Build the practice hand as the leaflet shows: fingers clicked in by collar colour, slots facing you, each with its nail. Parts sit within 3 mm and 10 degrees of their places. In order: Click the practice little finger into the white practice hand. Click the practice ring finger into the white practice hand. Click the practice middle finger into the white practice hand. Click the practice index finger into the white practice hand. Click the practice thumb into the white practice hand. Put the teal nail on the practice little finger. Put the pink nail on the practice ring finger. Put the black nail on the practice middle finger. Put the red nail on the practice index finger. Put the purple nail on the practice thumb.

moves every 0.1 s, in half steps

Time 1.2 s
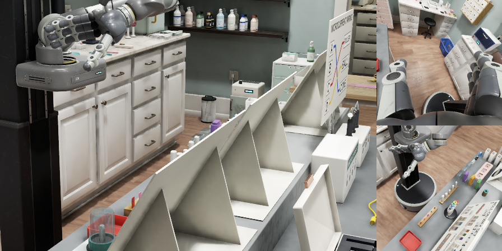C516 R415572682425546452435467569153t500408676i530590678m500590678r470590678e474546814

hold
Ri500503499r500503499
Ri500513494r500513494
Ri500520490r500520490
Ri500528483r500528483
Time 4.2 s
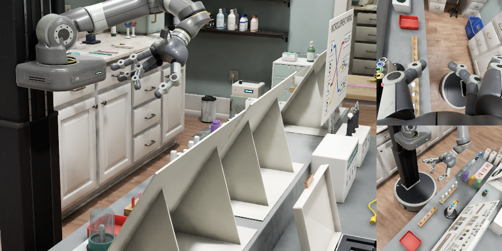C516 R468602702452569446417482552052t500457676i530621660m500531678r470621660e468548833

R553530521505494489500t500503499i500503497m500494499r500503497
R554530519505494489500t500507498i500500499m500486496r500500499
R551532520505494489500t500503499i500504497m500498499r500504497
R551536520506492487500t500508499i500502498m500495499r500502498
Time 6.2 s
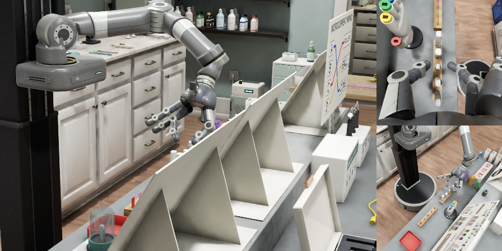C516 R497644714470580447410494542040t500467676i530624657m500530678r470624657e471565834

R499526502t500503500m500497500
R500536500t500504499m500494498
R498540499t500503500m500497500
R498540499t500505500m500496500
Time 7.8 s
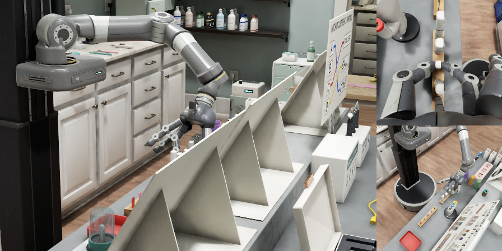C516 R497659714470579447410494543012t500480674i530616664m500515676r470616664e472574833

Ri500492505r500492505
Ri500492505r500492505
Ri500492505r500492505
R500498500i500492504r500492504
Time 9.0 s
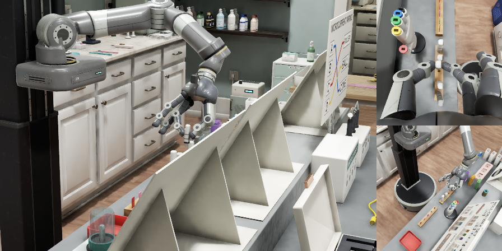C516 R498638710470580447410495542011t500480674i530595676m500515676r470595676e472561830

R518440422
R518454413
R518464406
R519472404
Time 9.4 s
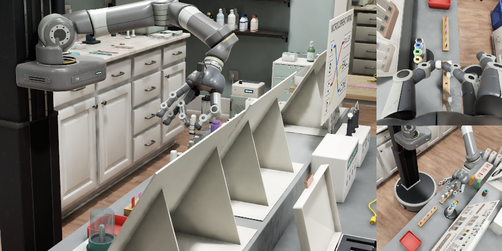C516 R501625692470580448410494543011t500480674i530595676m500515676r470595676e477556812

R519478404
R519482408
R516496421
R514512438
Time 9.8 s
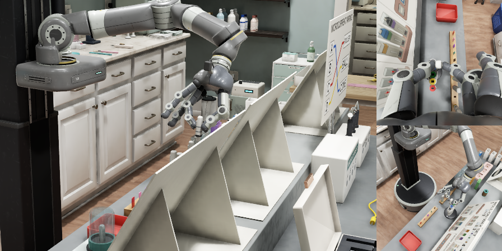C516 R506621669469580448410493543011t500480674i530595676m500515676r470595676e479557791

R508524467
R504528490
R501518503
R501506503
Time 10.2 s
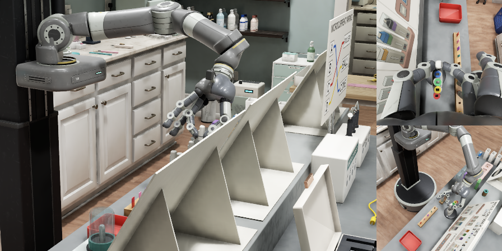C516 R507626665470579447410494543011t500480674i530595676m500515676r470595676e480561787

hold
hold
R500506500500502500500
R500512500500504500500
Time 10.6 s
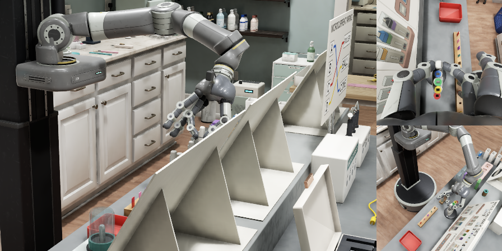C516 R507627665469579448410494544011t500480674i530595676m500515676r470595676e480561787

R500514500
R500512500
R500512500
R500516500
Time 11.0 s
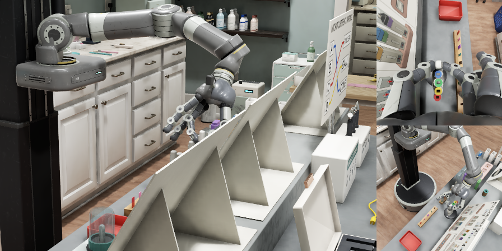C516 R507630665469579448410494544011t500480674i530595676m500515676r470595676e480563786

R500518500
R500516500
R500512500
R500510500
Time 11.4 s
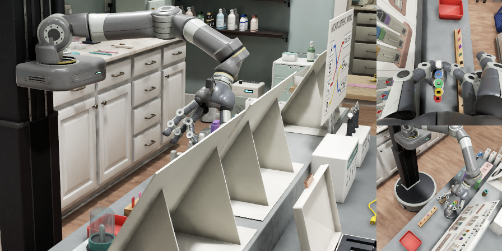C516 R507631665469579447410495544011t500481674i530595676m500515676r470595676e480564786

R500500500
R500492500
R500492500
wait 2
R501496498t500508497m500487495
R500498500t500499500m500499500
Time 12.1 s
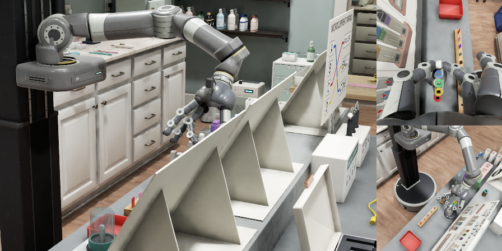C516 R507631665469580448411494544011t500481674i530595676m500515676r470595676e480564786

R500500500t500498500m500501500
Rt500497500m500502500
Rt500496500m500503499
Rt500492500i500509496m500509500r500509496
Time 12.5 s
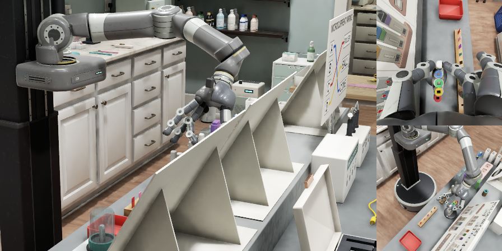C516 R507631665469579448410494544018t500478675i530595676m500519677r470595676e480564786

Rt500491501i500516491m500512501r500516491
R500494500t500492501i500517491r500517491
R500480500i500516490r500516490
R500464504i500513491r500513491
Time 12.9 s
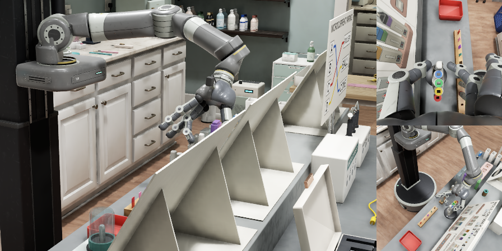C516 R507630665469579448410494544036t500470675i530611667m500529678r470611667e480563786

R499450513i500511491r500511491
R500450535t500499500
R498468564
R499488586
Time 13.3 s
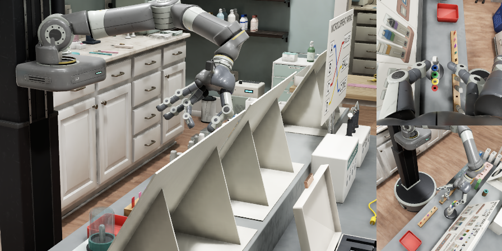C516 R507620673470580448410495544039t500468676i530624658m500530678r470624658e479556794

R498508595i500501499r500501499
R498520595
R498526595502500501500
R498528595
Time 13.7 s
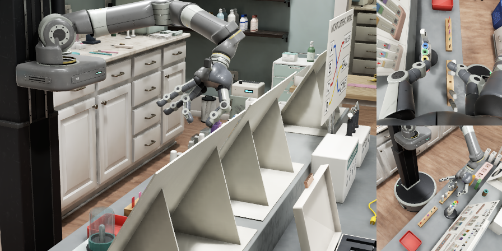C516 R507623694470580447410495543039t500468676i530624657m500530678r470624657e476556814

R497528597
R498528595501500503500
R498528595
R497530592
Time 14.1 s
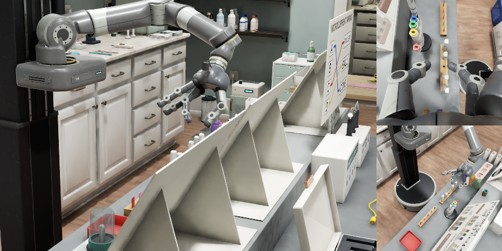C516 R506629715470579447410495543039t500468676i530624657m500530678r470624657e471558832

R497532589500500500500
R497536578
R498538560
R499538539502500501500
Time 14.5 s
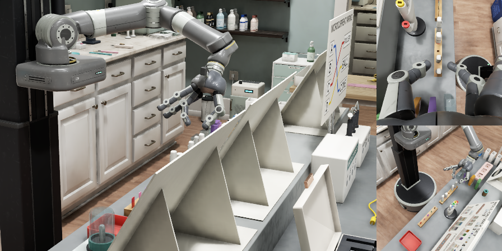C516 R506636731471579447410495542039t500468676i530624657m500530678r470624657e465563845

R500534519
R500524504
R501512498
hold
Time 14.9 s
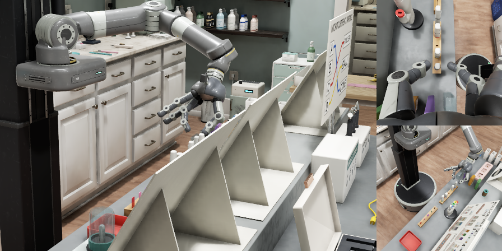C516 R506642735470579447410494542039t500468676i530624657m500530678r470624657e464566846

hold
R498512499t500503500m500497500
R499528497i500499501m500496499r500499501
R501538498t500508498i500495504m500487497r500495504
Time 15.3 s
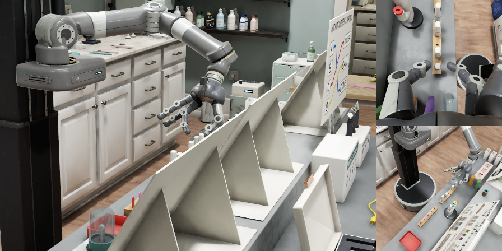C516 R506645735470580447410494542036t500469676i530624657m500528678r470624657e465567845

R500542500t500504500i500501500m500496500r500501500
R500536500t500504500m500498501
R500528500t500505499i500500501m500495499r500500501
R500516500t500501501i500501500m500501501r500501500
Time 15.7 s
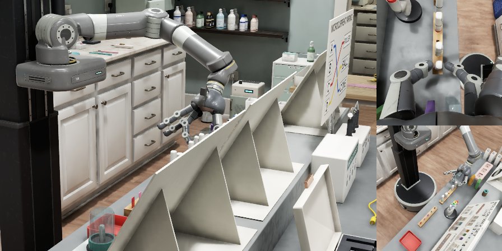C516 R506654735470579447410494543024t500475675i530625657m500522677r470625657e466572845

Rt500503500i500498501m500495499r500498501
Rt500499501i500501499m500503502r500501499
Rt500503501m500498501
Rt500504500m500497501
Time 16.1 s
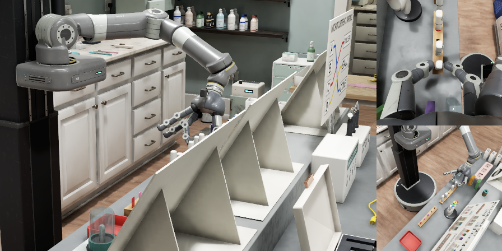C516 R506654735470580447410494542021t500477676i530625657m500521678r470625657e466573845

hold
Rt500505500m500495500
Rt500503499m500495498
Rt500509497i500496504m500485494r500496504
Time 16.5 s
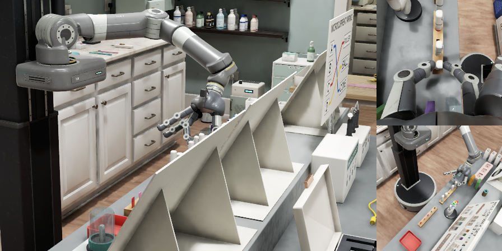C516 R506654735470580447410494542015t500479676i530625657m500518678r470625657e466573845

Rt500515493i500493506m500475488r500493506
Rt500516493i500493506r500493506
Ri500492506m500476489r500492506
R500498500t500516494i500492506m500475489r500492506
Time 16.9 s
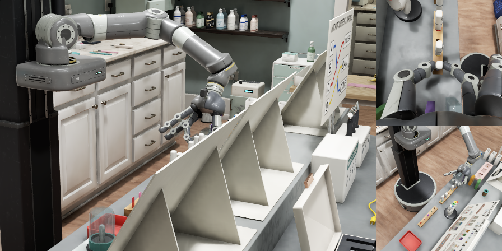C516 R506654735470580447410494542013t500481675i530617663m500516677r470617663e466573845

R500486500i500492506r500492506
R500468500i500492505r500492505
R498452499i500492505r500492505
R499442494i500493504r500493504
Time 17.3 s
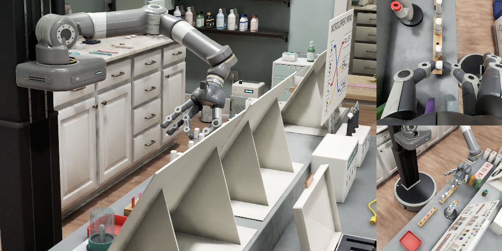C516 R506646735471580447409495542013t500481675i530606671m500516677r470606671e465569845

R501426484i500492504m500476489r500492504
R502416471
R503416450t500515494i500494503r500494503
R502426431i500494503r500494503
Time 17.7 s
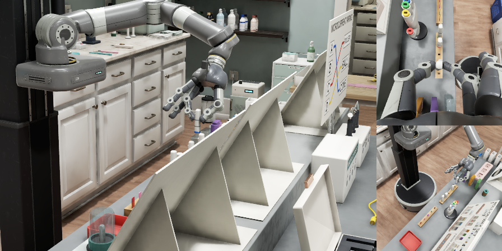C516 R506628726471580447409495542013t500481675i530599675m500516677r470599675e466558841

R504442413
R505458404
R505468400
R504474397
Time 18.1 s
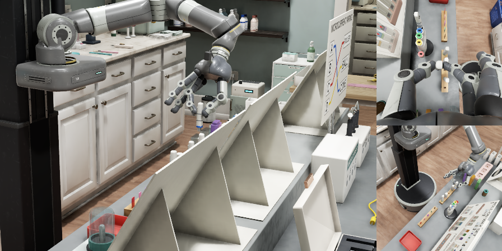C516 R507620708470580448410494543013t500481675i530595676m500516677r470595676e473553825

R504476397
R504478397
R506480398
R506484403
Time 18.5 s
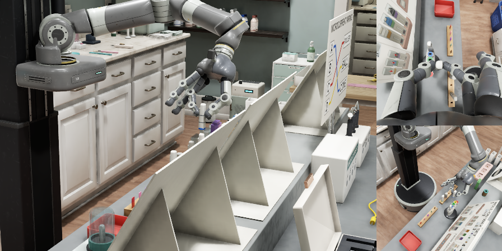C516 R509614682469580448410494543013t500481675i530595676m500516677r470595676e477552804

R503496415
R504510432
R504522463
R502528489
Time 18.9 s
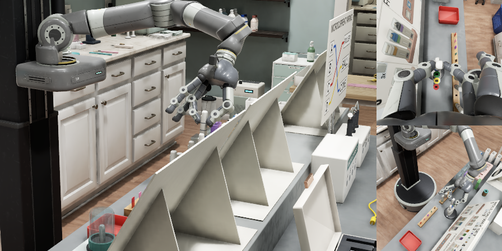C516 R509617669470580448410494543013t500481675i530595676m500516677r470595676e479555790

R502518501
R501506503
hold
hold
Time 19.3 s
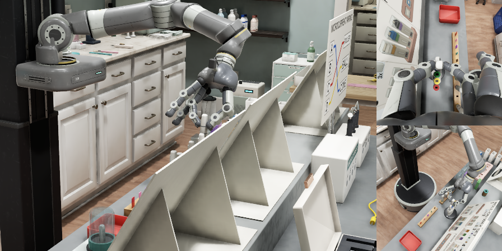C516 R509618670470580447410494542013t500481675i530595676m500516677r470595676e479556791

R502506501500498500500
R500512500500496500500
R500514500
R500512500
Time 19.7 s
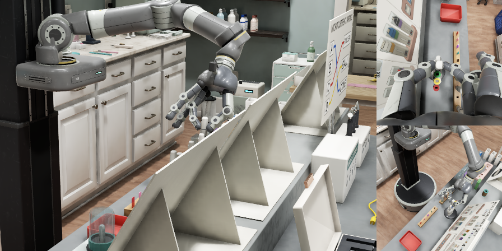C516 R509621670471580447409494541013t500481675i530595676m500516677r470595676e479556791

R500514500
R500516500
R498518499
R498516499
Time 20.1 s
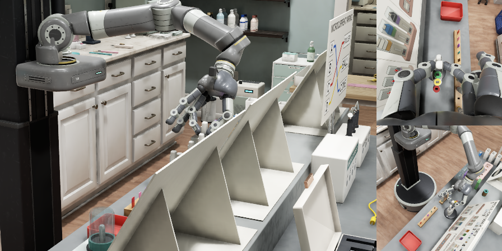C516 R509624670471579447409494541013t500481675i530595676m500516677r470595676e479558791

R500510500
R500508500
R500500500
R500492500
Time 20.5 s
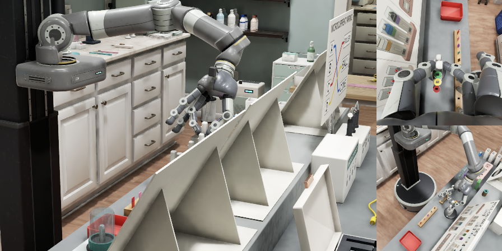C516 R509624670471580447409494541013t500481675i530595676m500517677r470595676e479558791

R500490500
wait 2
R500496500t500508497m500487495
R500498500t500500499m500499500
Rt500498500m500501500
Rt500497500m500502500
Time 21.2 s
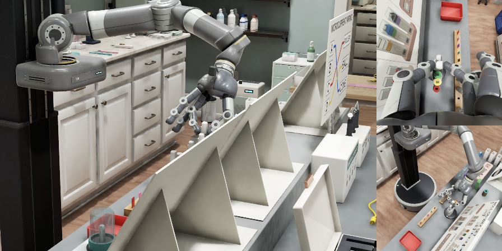C516 R509624669471579447409494541017t500479675i530595676m500519678r470595676e479558791

Rt500496500m500503499
R499502502t500492500i500509496m500508499r500509496
Rt500490500i500517491m500511500r500517491
R500494500i500521487r500521487
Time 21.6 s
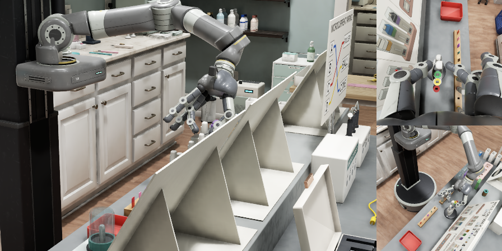C516 R509624670471580447409494541033t500471675i530607671m500527678r470607671e479558791

R500480500i500518487r500518487
R497462501
R495446504i500509493r500509493
R484440518
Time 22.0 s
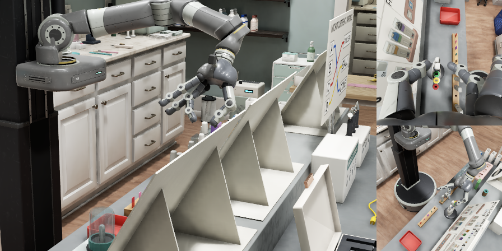C516 R508614670471580447409495541039t500468675i530623659m500530678r470623659e478554792

R464448539e490466555
R448470557500502500500i500501499r500501499
R440504567
R440536564499502502500
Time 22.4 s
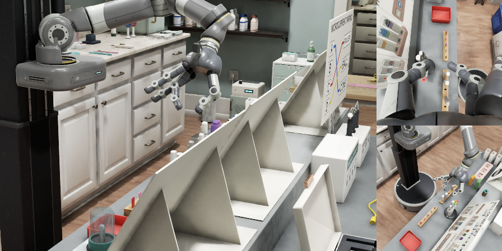C516 R498610681472580447409495541039t500468675i530624657m500530678r470624657e475547807

R447560556
R458576545499502502500
R472586530
R482586517
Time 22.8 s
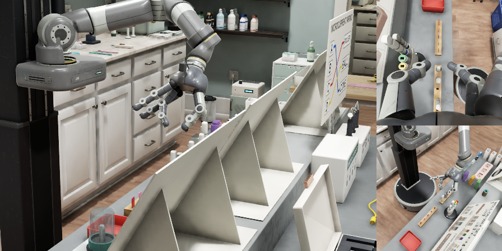C516 R488628692471579446409495542040t500468675i530625657m500530678r470625657e474552819

R491578511
R497560505
R497542501
R500528500
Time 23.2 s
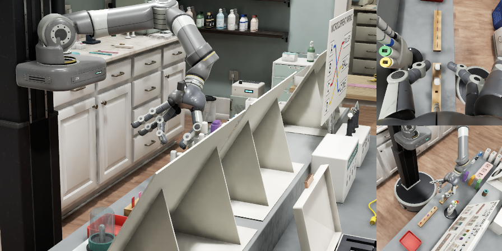C516 R488640693470579446409495542039t500468675i530625657m500530678r470625657e476560820

R500510500500500500500
hold
hold
hold
R501514498m500499500
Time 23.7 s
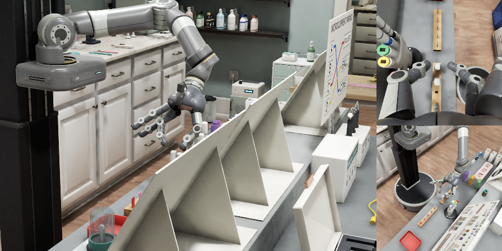C516 R488641693470579446409495542039t500468675i530625657m500530678r470625657e476561820

R501530498t500504499i500498502m500493498r500498502
R500540500t500502500i500500499m500497500r500500499
R500542500500502500500t500504501m500496501
R500538500t500503501m500498501
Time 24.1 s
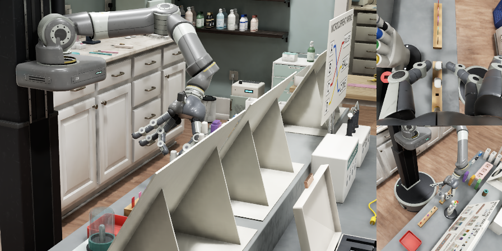C516 R488649693470579446410495543033t500470675i530622660m500527678r470622660e477566819

R500530500t500504500i500503497r500503497
R500516500t500506498i500503497m500490497r500503498
Rt500502500i500505496m500499500r500505496
Rt500504499i500504497m500495499r500503497
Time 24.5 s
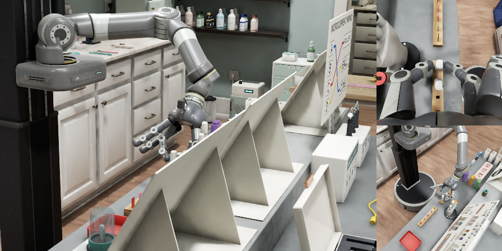C516 R488653693470579447410495543023t500474675i530620661m500521677r470621660e477569818

Rt500502501i500505495m500499502r500502498
Rt500503501i500503497m500497501
Rt500503501m500497501
Rt500504500m500496500
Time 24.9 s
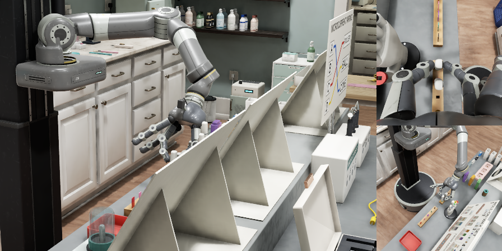C516 R488653693470579447410495543019t500477676i530624657m500519678r470621660e477568818

Rt500501499m500498499
Rt500507497i500497503m500488495r500501499
Rt500513495i500493506m500478491r500497502
Rt500517493m500474488r500494505
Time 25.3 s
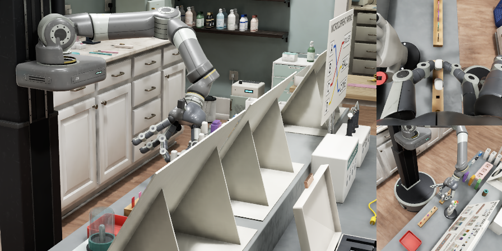C516 R488653693470579447410495543015t500478675i530622659m500517678r470619662e477568818

Rt500517493i500492506m500474488r500493506
R498498499i500492506r500495504
R498486499i500492506r500495503
R500470500i500492505r500496503
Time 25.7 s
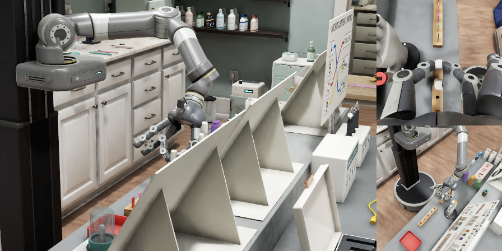C516 R488652692470579447410495543014t500479675i530612667m500516677r470611668e477568818

R500456500i500492505
R500444500i500492505
R504426498i500492505r500501499
R508414495
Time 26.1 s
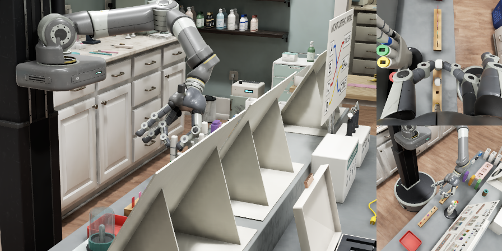C516 R488639692470579447410495543014t500479675i530603673m500516677r470608670e476560819

R516406489
R524406480
R539416467
R553430460
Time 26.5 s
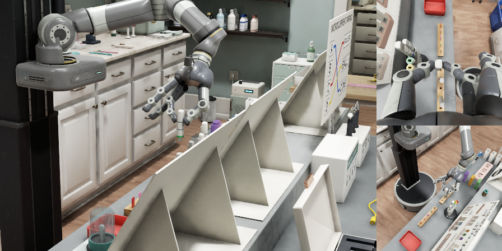C516 R494619688470579447410495543014t500479675i530600675m500516677r470604673e475551814

R565448451
R570468447
R563494452
R546514463
